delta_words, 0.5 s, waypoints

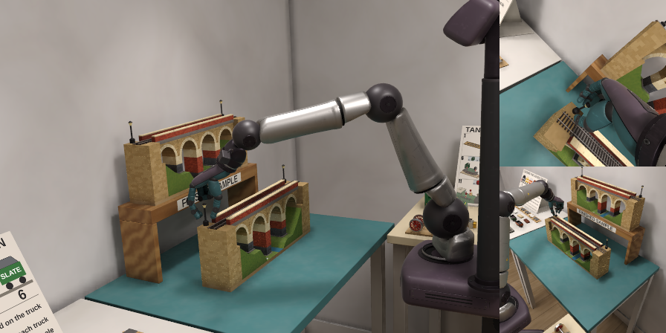R -143 445 1398, -4 100 -2, -96 -3 27, 25, tips 15 27 124, 24 67 125, 6 67 125, -10 40 62, -21 40 56. Camera 643, -1 23 97, 100 6 0

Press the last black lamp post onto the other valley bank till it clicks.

R right 33 up 71 away 1 open 26t500487500i500513500m500513500r500500503l500499503
